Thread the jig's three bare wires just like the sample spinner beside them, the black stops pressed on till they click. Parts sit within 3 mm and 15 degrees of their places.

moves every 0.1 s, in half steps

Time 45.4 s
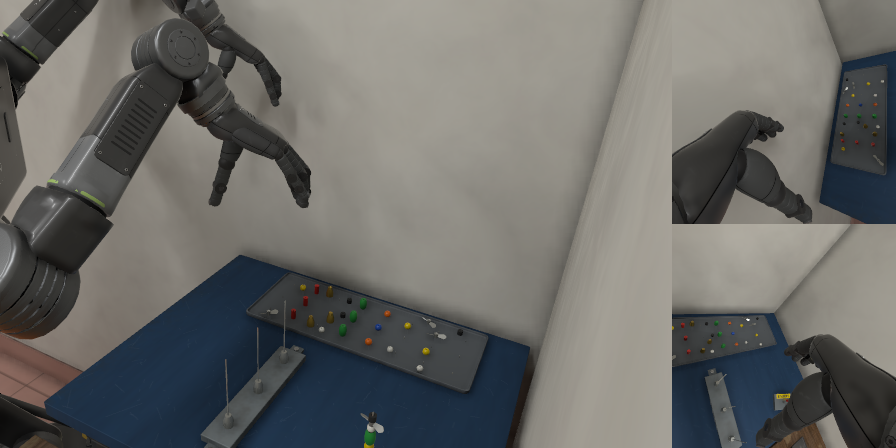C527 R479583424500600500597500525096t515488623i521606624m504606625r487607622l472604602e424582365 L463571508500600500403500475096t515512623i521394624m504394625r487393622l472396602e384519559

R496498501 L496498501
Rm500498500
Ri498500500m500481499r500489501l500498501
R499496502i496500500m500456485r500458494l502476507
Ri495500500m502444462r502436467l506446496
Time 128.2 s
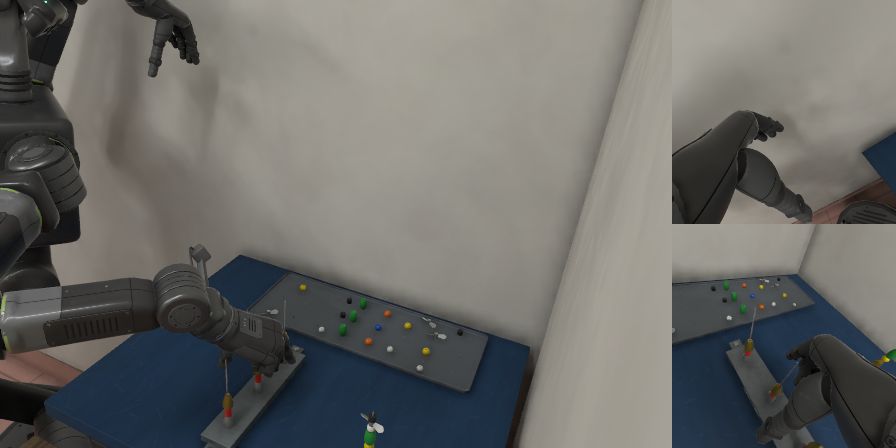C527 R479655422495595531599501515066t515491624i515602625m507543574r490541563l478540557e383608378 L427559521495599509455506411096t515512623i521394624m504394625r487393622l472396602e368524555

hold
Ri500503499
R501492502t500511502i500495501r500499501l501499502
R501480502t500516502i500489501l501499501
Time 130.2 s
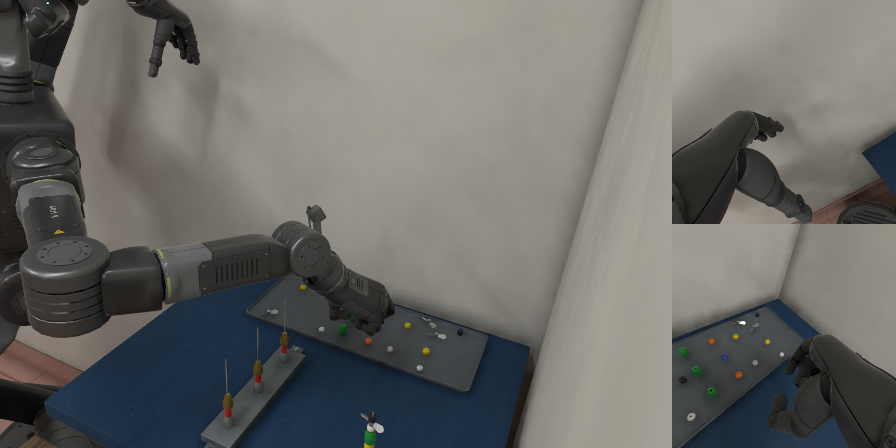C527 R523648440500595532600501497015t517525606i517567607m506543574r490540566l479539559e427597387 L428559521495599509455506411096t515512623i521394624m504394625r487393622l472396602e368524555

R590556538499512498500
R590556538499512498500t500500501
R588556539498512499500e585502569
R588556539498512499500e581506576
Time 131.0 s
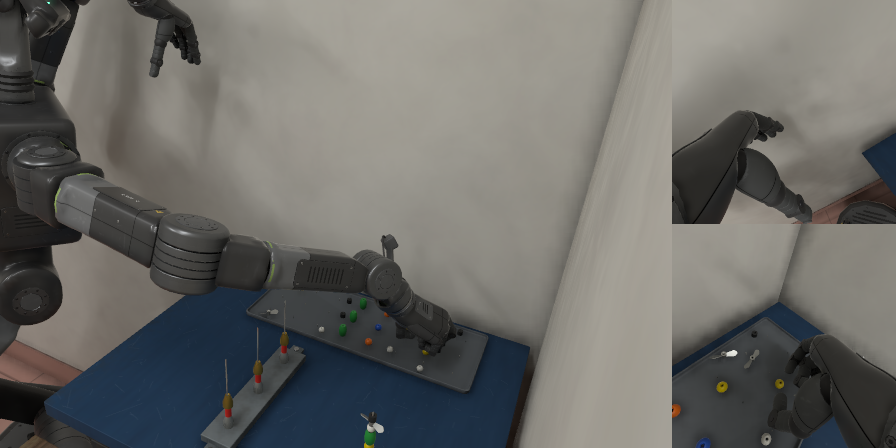C527 R553667453504595531599501485015t517525607i517569608m506543575r490540567l478539560e456600413 L428559522495599509455506411096t515512623i521394624m504394625r487393622l472396602e368524555

R518522505499504498500
R505510503
R500500500
hold
hold
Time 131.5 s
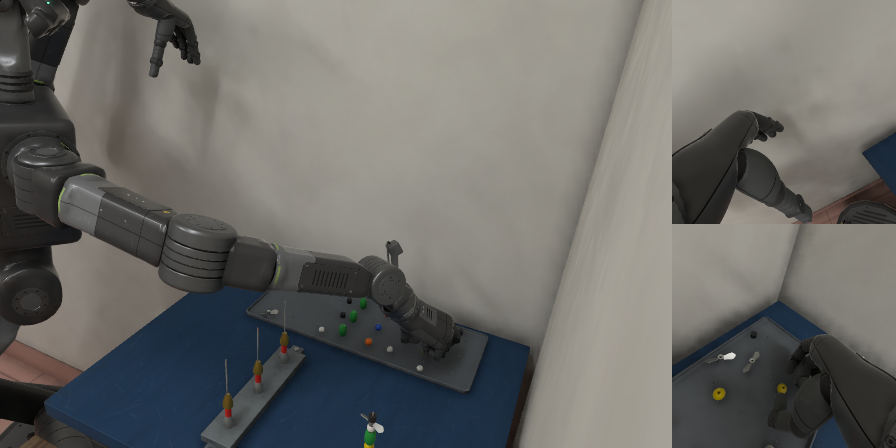C527 R556671454505595531599501483015t517525607i517569608m506543575r490540567l478539560e458602417 L428559521495599509455506411096t515512623i521394624m504394625r487393622l472396602e368524555

hold
hold
R496496501
R494496500
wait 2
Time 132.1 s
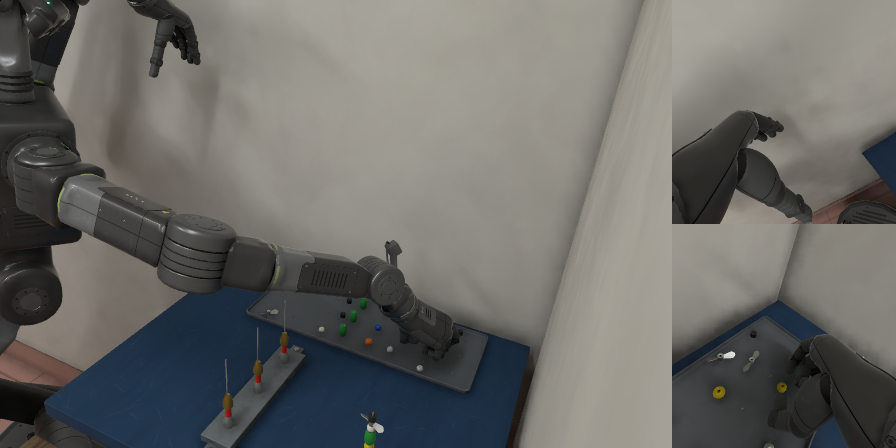C527 R555670453505595531599501483015t517525607i517569608m506543575r490540567l478539560e458601416 L428559521495599509455506411096t515512623i521394624m504394625r487393622l472396602e368524555

hold
R500500500498500499500t500502500i500498500
R501506498t500503499i500497499m500500499r500500499l501500499
R501512498t500502500i500498500l501500500
R500514500t500502499i500498499l500500499
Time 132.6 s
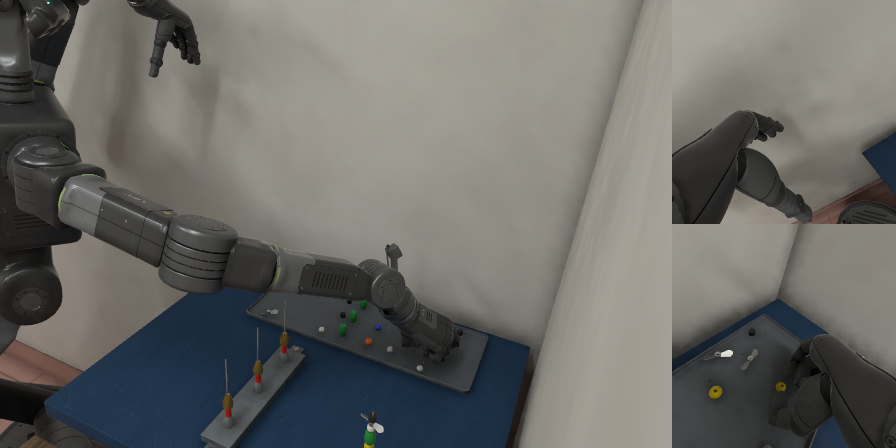C527 R556672453505595530599500483012t517528606i517567608m506543574r490540566l479539559e458602417 L428559521495599509455506411096t515512623i521394624m504394625r487393622l472396602e368524555

R499514502t500499500i500500501l500499500
R496512501t500499500i500501500
Ri500501500
hold
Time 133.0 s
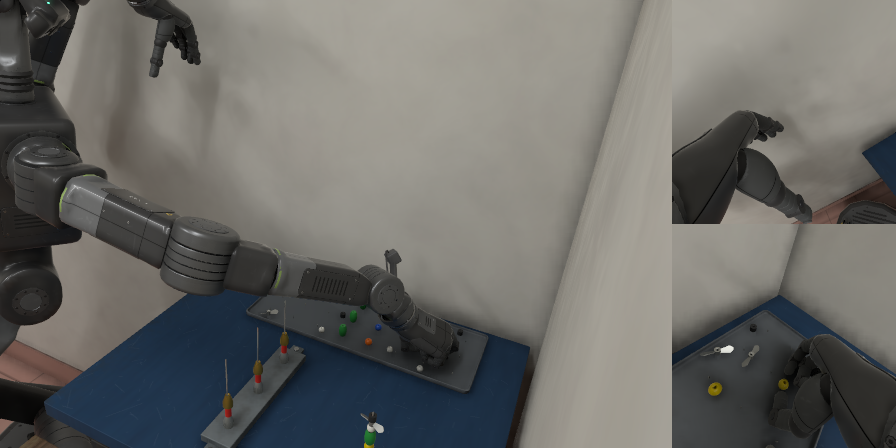C527 R556675453505595530599500483013t517527606i517567608m506543574r490540566l479538559e458603418 L428559521495599509455506411096t515512623i521394624m504394625r487393622l472396602e368524555

Rl500501500
hold
hold
Rt500505500i500495500
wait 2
Ri501495500
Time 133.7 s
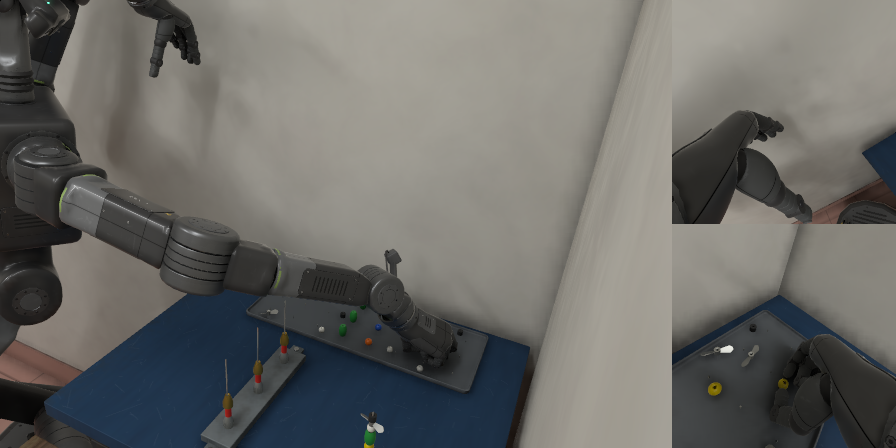C527 R556675453505595530599500483007t517531606i518563608m506543574r490540566l479539559e458603418 L428559521495599509455506411096t515512623i521394624m504394625r487393622l472396602e368524555

Ri501495500
Rt501501500i501495500
R499498502t500503500i500495500
Rt500504500i500495500
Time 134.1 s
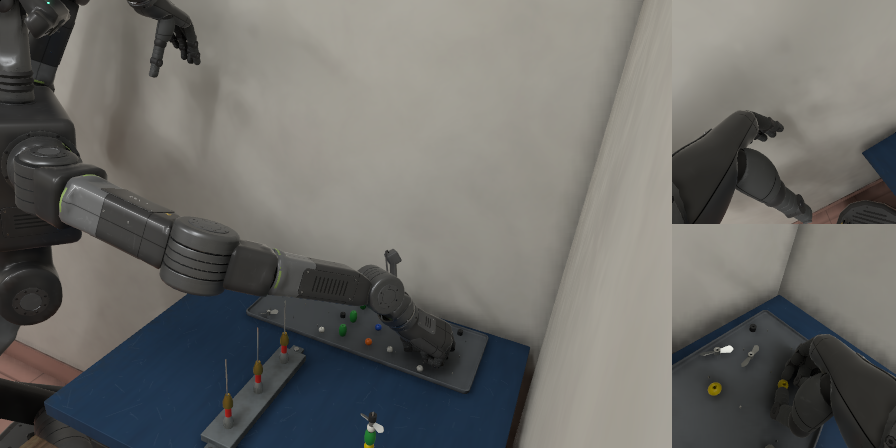C527 R556675453505595530599500483002t517533606i519557608m506543574r490540566l479539559e458603418 L428559521495599509455506411096t515512623i521394624m504394625r487393622l472396602e368524555

Rt500502500i499500500
R496498501t501501499i501498498
Rt501501498i501497497m500500497r500500497l500500497
Rt500502499i501495498l501500497
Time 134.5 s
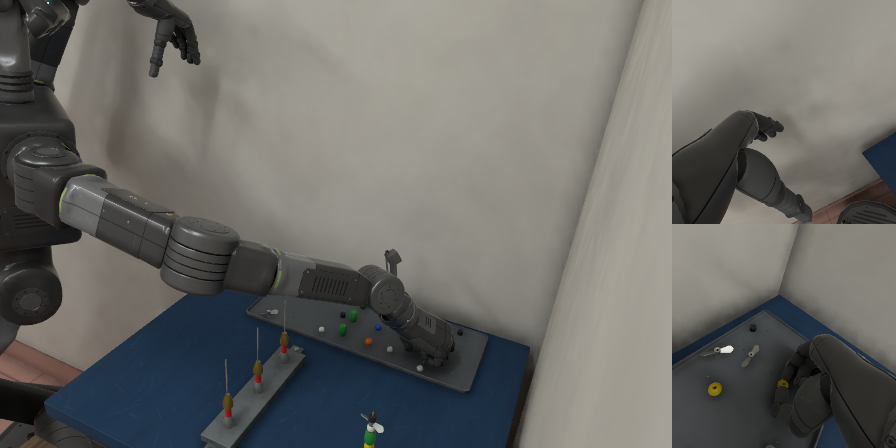C527 R556675453505595530599500483001t518534606i519557608m506543573r490540565l478539559e458603418 L428559521495599509455506411096t515512623i521394624m504394625r487393622l472396602e368524555

Rt500503499m500500497r500500497
Rm500500497r500500497l501501498
Rm500500497l500500498
Rm500500497r500501498l500500498
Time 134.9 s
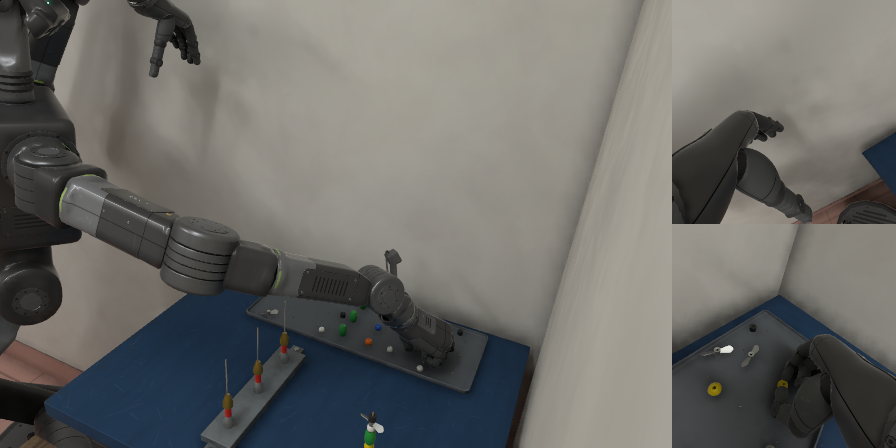C527 R556675453505595530599500483001t518534607i519557608m507543569r490540561l479540555e458603418 L428559521495599509455506411096t515512623i521394624m504394625r487393622l472396602e368524555

R496492501
R496484501
R486472496m500501499r499501499l500501499
R471462486500502500500
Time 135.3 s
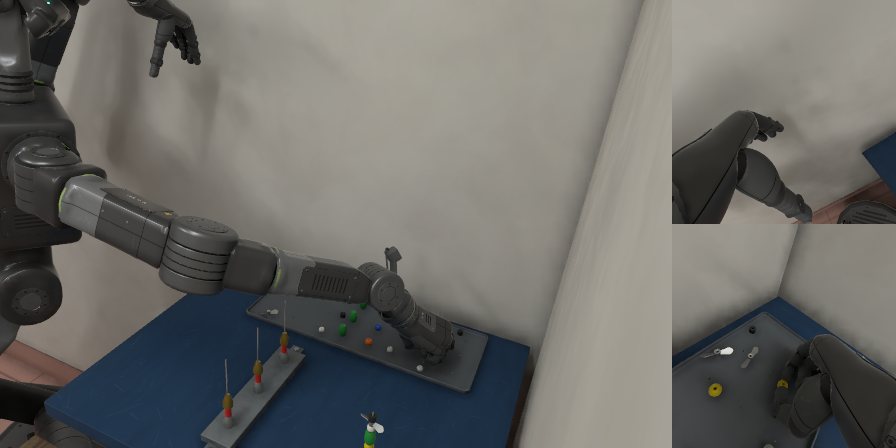C527 R555673453505595530599500483001t518534607i519556608m507544567r490541560l479540554e458602416 L428559521495599509455506411096t515512623i521394624m504394625r487393622l472396602e368524555

R448452472499506498500
R426448459500510500500
R411446451500512500500
R404446449500512500500
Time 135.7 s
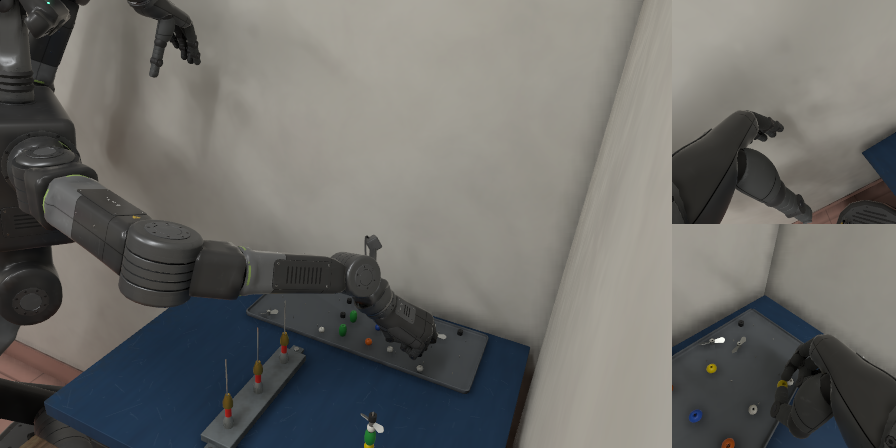C527 R545665446507595530598499478002t518534607i519556608m507544566r490541559l478541554e447598402 L428559521495599509455506411096t515512623i521394624m504394625r487393622l472396602e368524555

R401446448500512500500
R403444447502512501500
R404446449501512502500
R404446449501512502500e403508447
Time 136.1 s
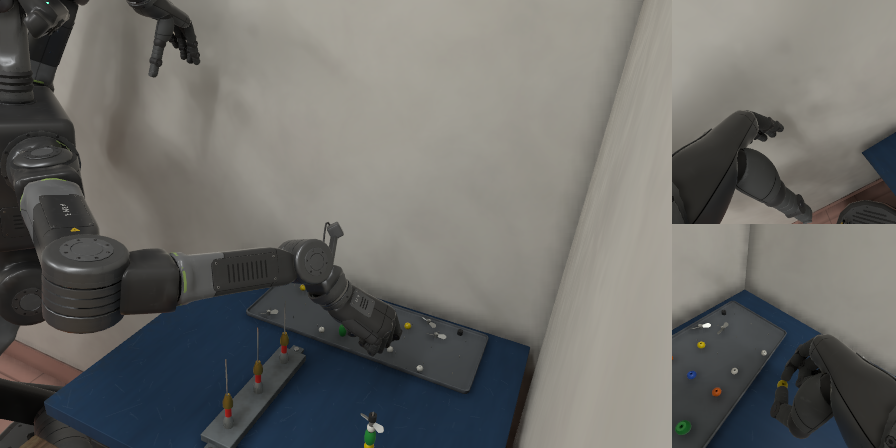C527 R527655436510595529595499470002t518534607i519556608m507544566r490541559l478541554e428597388 L428559521495599509455506411096t515512623i521394624m504394625r487393622l472396602e368524555

R404446449501512502500e402516456
R405446447501514502500
R406448448501512502500
R406448448501512502500
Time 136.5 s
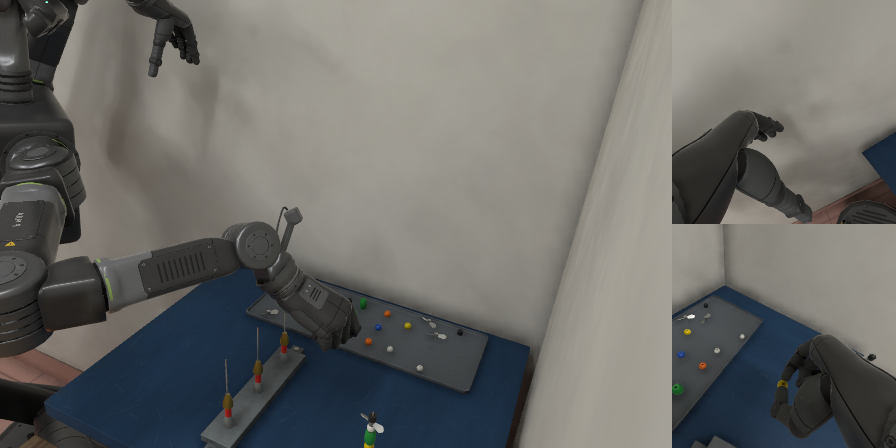C527 R508644425513595528592499461002t518534607i519556608m507544566r490541559l478541554e408600380 L427559521495599509455506411096t515512623i521394624m504394625r487393622l472396602e368524555

R403450447501512502500e397510484
R403454447501512502500e393514490
R401464446501512502500e389516497
R398476444501512502500e383510505
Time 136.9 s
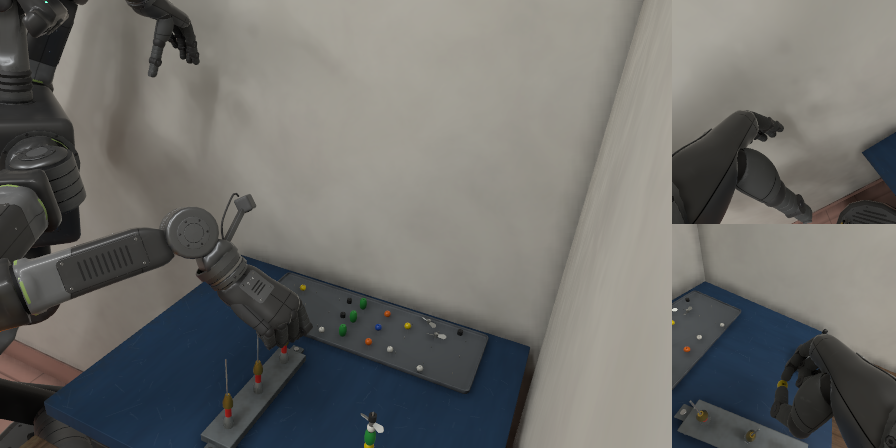C527 R487635413516595527588499452002t518534607i519556608m507544566r490541559l478541554e387602378 L427559521495599509455506411096t515512623i521394624m504394625r487393622l472396602e368524555

R405488447501512502500e387512512
R416500454501512502500e401512519
R440512467499508502500e428512517
R468522484
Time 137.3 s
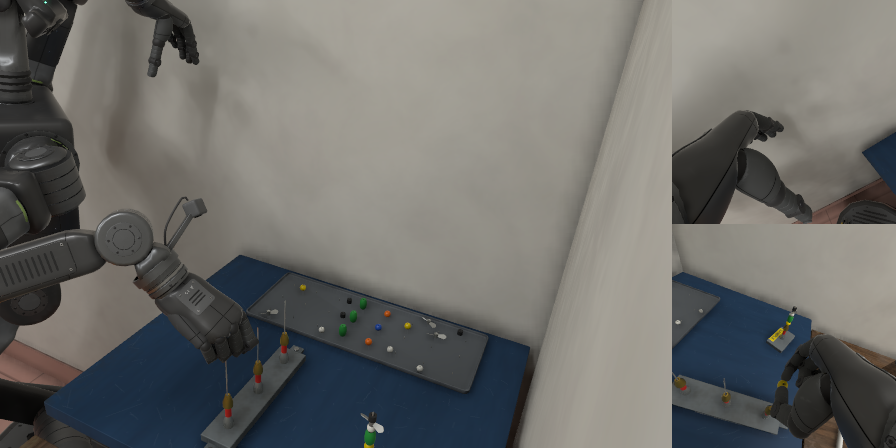C527 R470634403518595526584499445002t518534607i519556608m507544566r490541559l478541554e367605381 L427559521495599509455506411096t515512623i521394624m504394625r487393622l472396602e368524555

R491522496
R501512502
hold
R501498502t499503498
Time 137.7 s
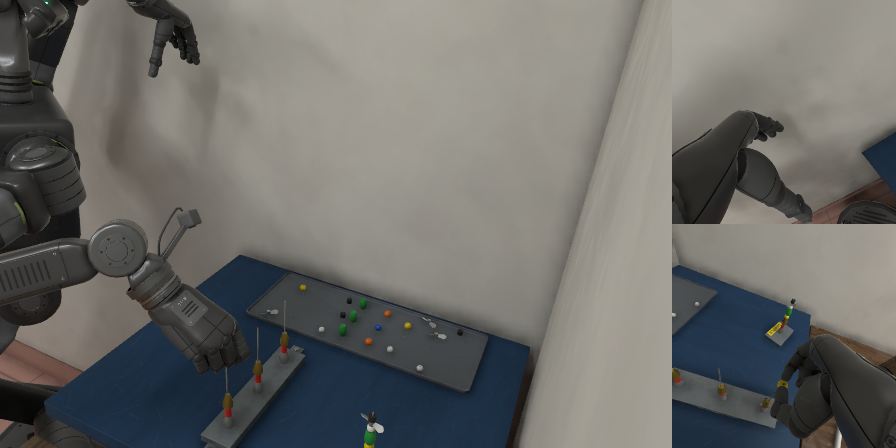C527 R469638403517595526584500445002t518534607i519556608m507544566r490541559l478541554e365605381 L428559521495599509455506411096t515512623i521394624m504394625r487393622l472396602e368524555

hold
hold
hold
R503498503
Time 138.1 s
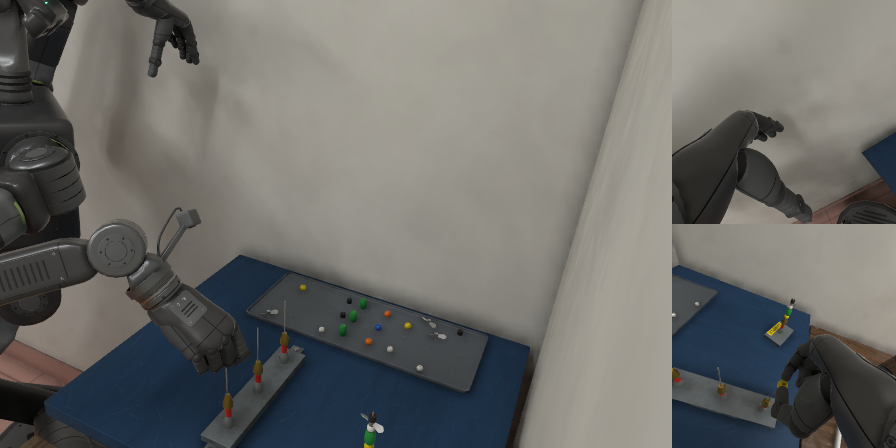C527 R469638403517595526584500445002t518534607i519557609m507544566r490541559l478541554e365605381 L427559521495599509455506411096t515512623i521394624m504394625r487393622l472396602e368524555

R504498505
hold
hold
hold
R501500504502502501500
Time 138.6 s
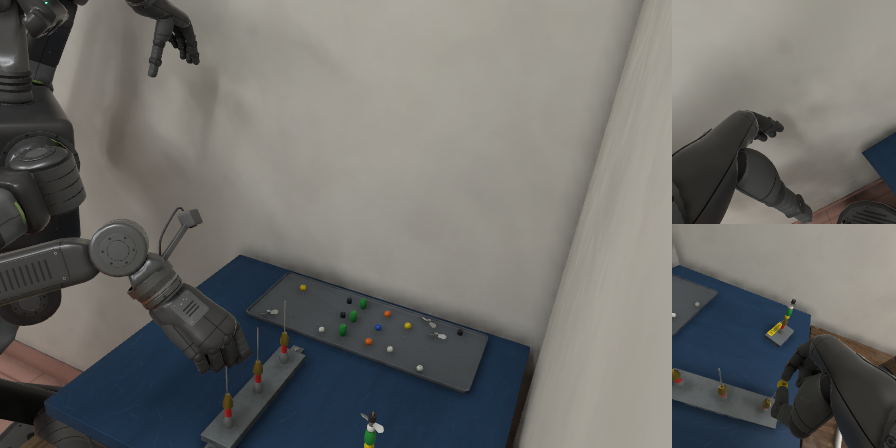C527 R469638403517595526584500445002t518534607i519557609m507544566r490541559l478541554e366605381 L427559521495599509455506411096t515512623i521394624m504394625r487393622l472396602e368524555

R503502503
R503506503502500501500
R501510504
R499514504
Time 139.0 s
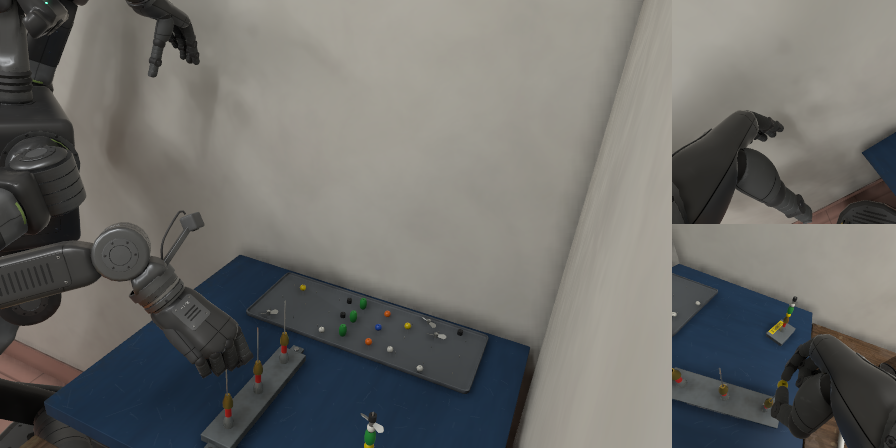C527 R470639403516595527584501445002t518534607i519557609m507544566r490541559l478541554e366605381 L427559521495599509455506411096t515512623i521394624m504394625r487393622l472396602e368524555

R499518502
R501530502e497512503
R501544502e495516504
R501560504e497522505
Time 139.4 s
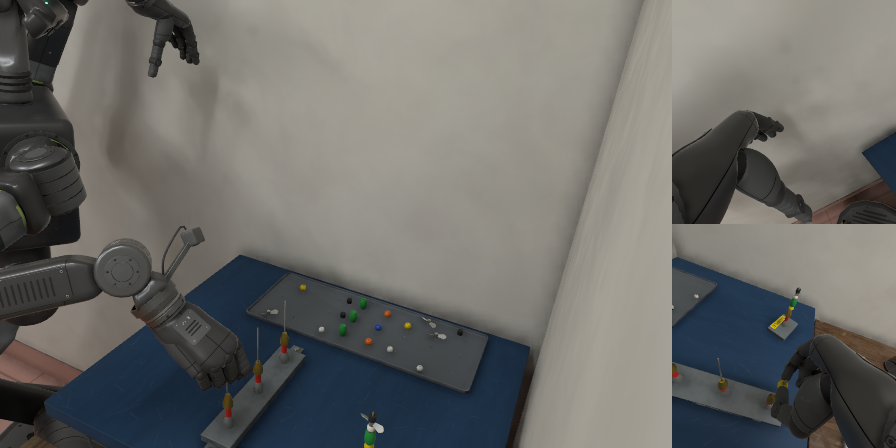C527 R470646403516595527584501445002t518534607i519557609m507544566r490541559l478541554e365607381 L427559521495599509455506411096t515512623i521394624m504394625r487393622l472396602e368524555

R501568502e497520505
R501554504e499522504
R501530502
R501510502
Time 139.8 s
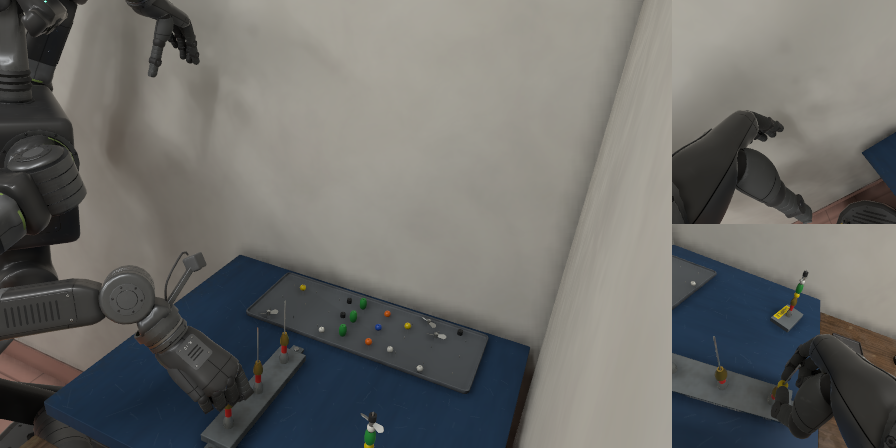C527 R470656403516595527584501445002t518534607i519557609m507544566r490541559l478541554e365611382 L427559521495599509455506411096t515512623i521394624m504394625r487393622l472396602e368523555

hold
hold
hold
Rt499502499
R501496504t500501500i500499499
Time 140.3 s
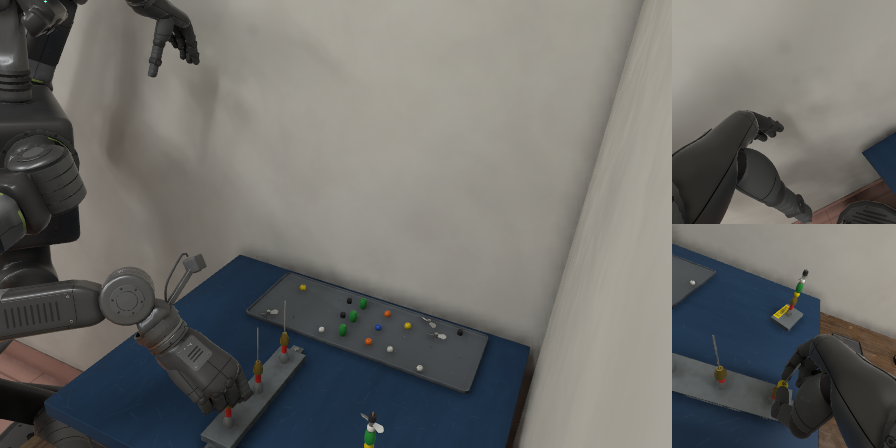C527 R470656403516595527584501445002t517534607i519557609m507544566r490541559l478541554e365611382 L427559521495599509455506411096t515512623i521394624m504394625r487393622l472396602e368524555

R501494504t500499500i500501500
R501492504t500498500i500502500
R501482502t500497500i500502500
R501468502t500495500i499507500m500500502r500500502l500500501
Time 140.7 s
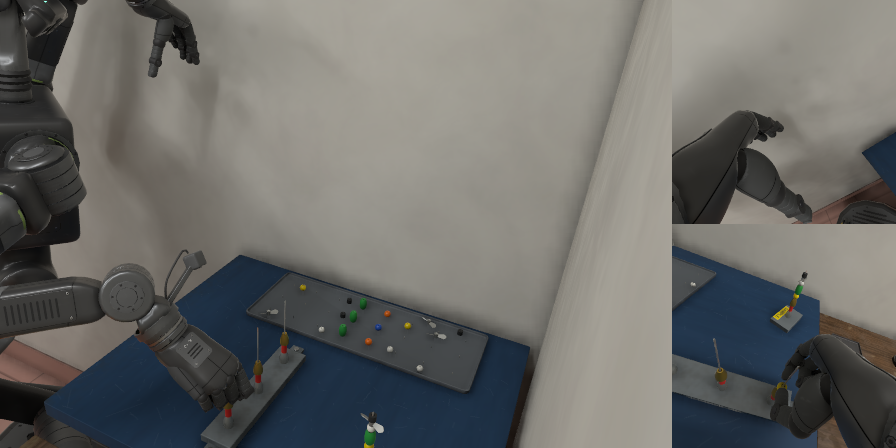C527 R470654403516595527584501445005t517531607i519559609m507544567r490541559l478541554e365610382 L427559521495599509455506411096t515512623i521394624m504394625r487393622l472396602e368524555

R501448502t500491501i499511499m500499505l500500502
R501430504t500494500i499509499m500500505l500500503e507480496
R504414507t500498499m500500505r500500502l500500502e513482494
R510410514500498500500t500501499r500500502l500500502e522476491
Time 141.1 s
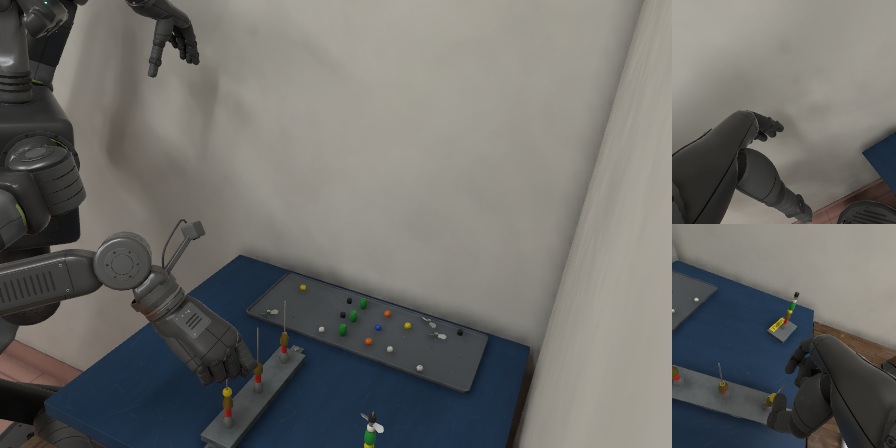C527 R470640403517595527584501445016t517525606i517568608m507544573r490541562l478541556e366607381 L427559521495599509455506411096t515512623i521394624m504394625r487393622l472396602e368524555

R532432530500492500500r500500502e552478487
R556462548500488500500m500500501r500500502e578482483
R575488565500484500500r500500502l501500501e602488485
R584500573498482501500e607486489
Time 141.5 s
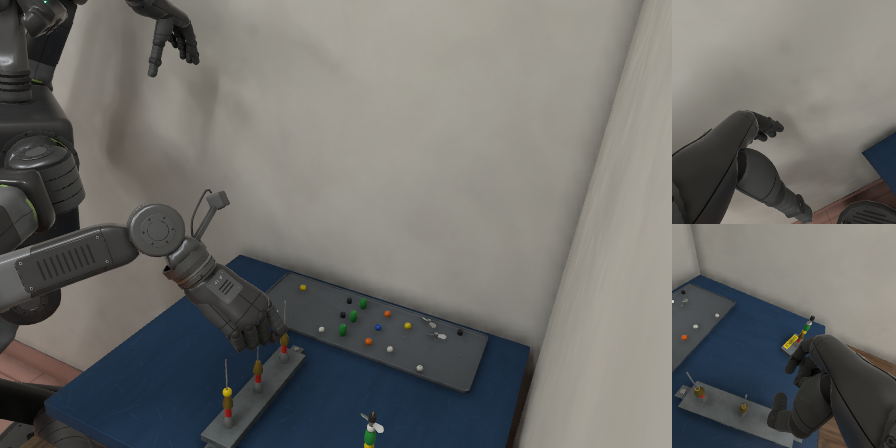C527 R481634413514595529588502452016t517525606i517569608m507544574r490541564l478540558e379603378 L427559521495599509455506411096t515512623i521394624m504394625r487393622l472396602e368524555

R588508579498480501500r500499501e609488495
R588518579500480500500r500499501l500499501e612490505
R585528577499482498500e603490509
R582540572499482498500e596488516
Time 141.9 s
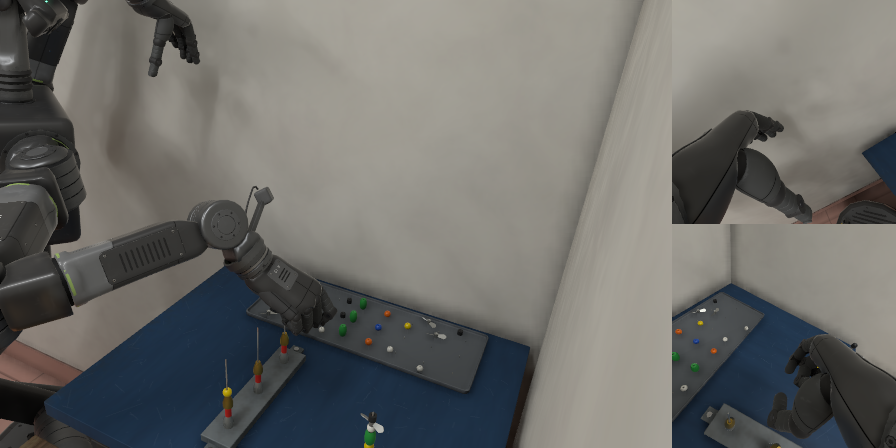C527 R498638428510595530593501464016t517526606i517569608m507544574r490540566l478540559e401600379 L427559521495599509455506411096t515512623i521394624m504394625r487393622l472396602e368523555

R580548573499482498500l501499501e596492522
R582548572499482498500
R582546572499482498500
R581548570499482498500
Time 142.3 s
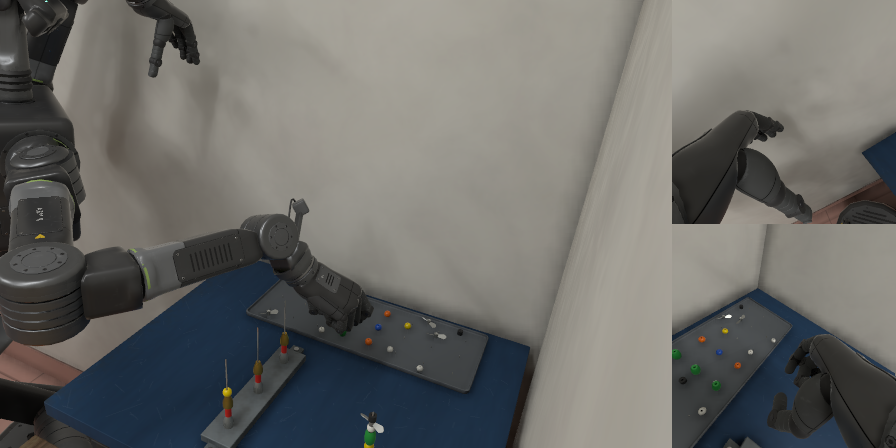C527 R511646440506595530597501475016t517526606i517569608m507544574r490540566l479539560e421598384 L427559521495599509455506411096t515512623i521394624m504394625r487393622l472396602e368523555

R582548572499482498500
R581548570499484498500
R581548570499484498500
R581546570499482498500
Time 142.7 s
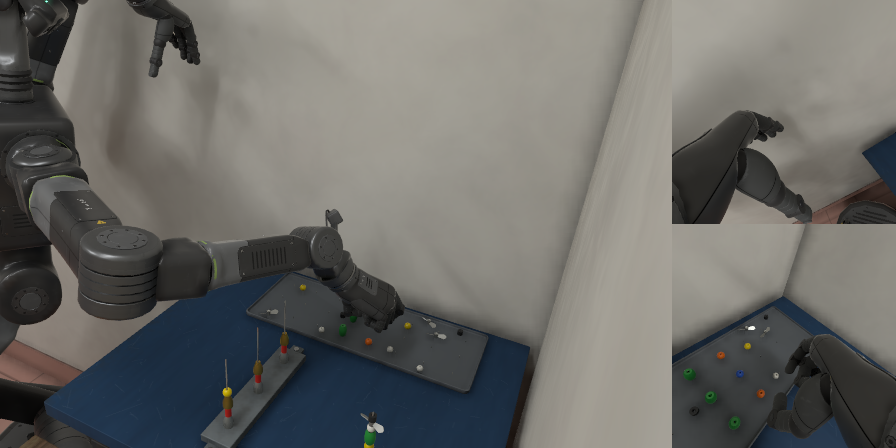C527 R529657455502595531599501488016t517526606i517569608m507544574r490540566l479539560e439597395 L428559521495599509455506411096t515512623i521394624m504394625r487393622l472396602e368523555

R581546570499482498500
R579546569499482498500
R572542562499484498500
R561536553499488498500
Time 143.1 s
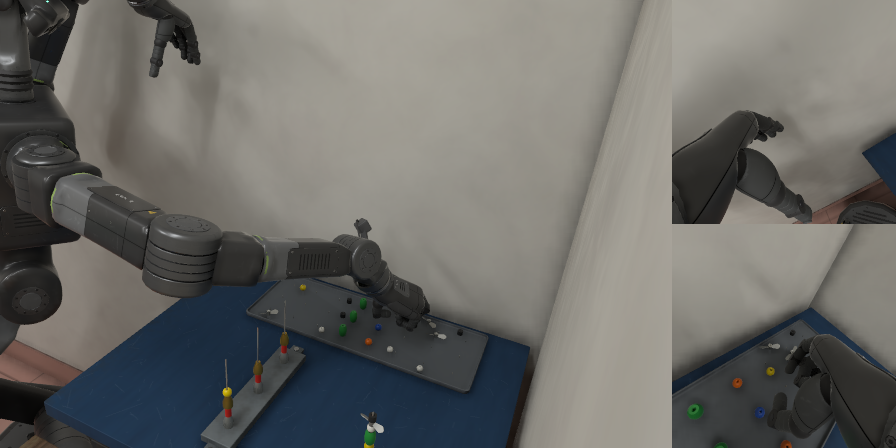C527 R544666468499595531600501501016t517526606i517569608m507544574r490540566l479539560e454599411 L428559521495599509455506411096t515512623i521394624m504394625r487393622l472396602e368523555

R545532539499492498500
R527528521499494498500
R510516507
R502502501
